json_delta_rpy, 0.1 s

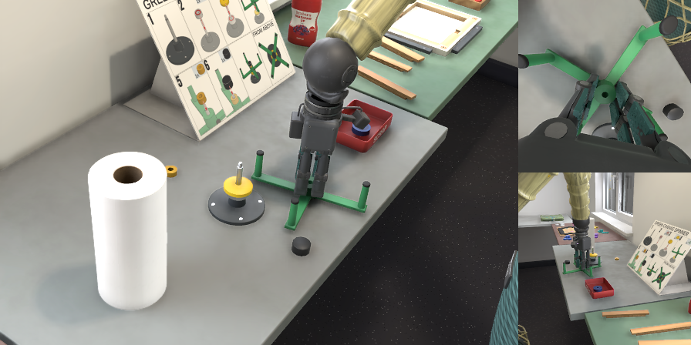R 554 -116 35, 0 1 -100, -35 94 0, 31. Camera 299 802 779, 28 -74 -62, -90 -42 9

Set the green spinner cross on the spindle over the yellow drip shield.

{"arm": {"position": {"x": 1.4, "y": 1.5, "z": 16.8}, "rotation": {"roll": 0.0, "pitch": 0.0, "yaw": 2.5}, "grip": 0.19}}
